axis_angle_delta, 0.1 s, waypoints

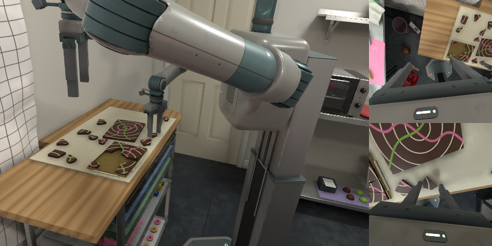R 344 -396 29, 0 0 -100, -67 -74 0, 58. L 585 104 413, 0 0 -100, 0 -100 0, 128. Base. Camera 421 842 634, -17 -90 -40, -99 14 10

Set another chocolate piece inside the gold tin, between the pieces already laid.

right position: 0.0 0.0 0.1; rotation: -0.05 -0.21 0.98 0.6; gripper: 4.1
left position: 0.0 0.0 0.0; rotation: -0.72 -0.69 0.05 0.1
base: 0.0 0.0 0.0
